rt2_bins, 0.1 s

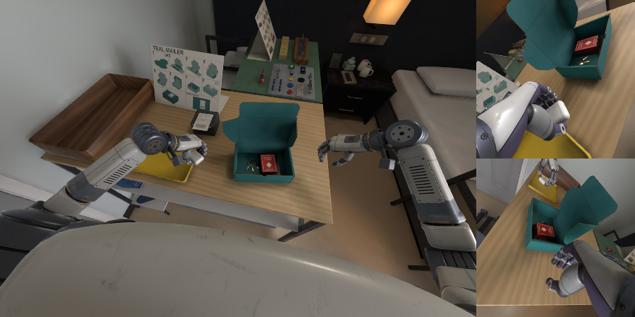R 498 -256 1028, -1 0 -100, 34 94 -1, 31, tips 15 24 124, 21 70 125, 4 70 126, -12 70 122, -27 72 109. L 433 247 996, 0 0 -100, -83 55 0, 41, tips 16 -18 124, 21 -74 125, 4 -74 125, -12 -73 121, -28 -90 109. Base. Head 11 57. Camera 118 14 1542, 53 11 -84, 20 -98 0

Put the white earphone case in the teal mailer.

0 128 128 128 128 128 128 173 128 128 128 128 128 128 128 128 128 128 128 128 128 128 128 130 110 130 129 128 115 186 128 128 128 128 128 128 128 128 128 128 128 128 128 128 128 128 128 128 128 128
